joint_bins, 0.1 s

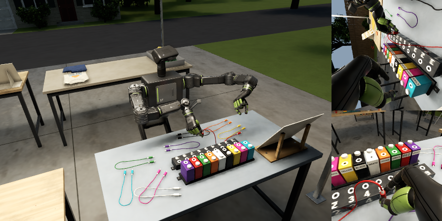R joints 87 13 -89 108 37 -93 144, 510 63 113, 36 48 -80, 79 -61 -1, 2, tips 15 35 124, 16 58 126, 6 45 63, -10 43 57, -22 42 52. L joints 94 66 -75 81 127 -66 -104, 568 317 234, 70 -14 -70, 20 98 0, 13, tips 15 -27 124, 15 -66 125, 6 -44 74, -10 -40 66, -21 -39 60. Torso joints 357. Base. Camera 1495 -566 935, -81 32 -49, 39 92 -4

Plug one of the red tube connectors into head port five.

128 128 128 128 128 128 128 0 128 128 128 128 128 128 128 128 128 128 128 128 128 128 128 128 128 128 128 128 128 128 34 128 128 128 128 128 128 128 128 128 128 128 128 128 128 128 128 128 128 128
